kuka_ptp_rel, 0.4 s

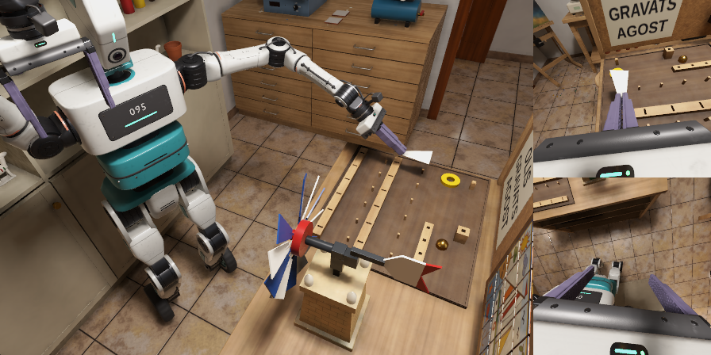R joints 166 23 -124 73 -27 115 -136, 331 -172 516, 0 0 -100, 0 -100 0, 128. L joints 81 77 -96 75 62 -29 38, 616 640 102, 74 27 -62, 34 -94 -1, 4. Torso joints 377. Base. Camera 1049 -259 888, -58 44 -69, 66 75 -8

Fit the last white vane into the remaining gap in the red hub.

L: PTP_REL {A1 -9.53, A2 4.35, A3 6.23, A4 18.04, A5 -47.47, A6 -3.39, A7 45.44}
L: GRIP(0.4)
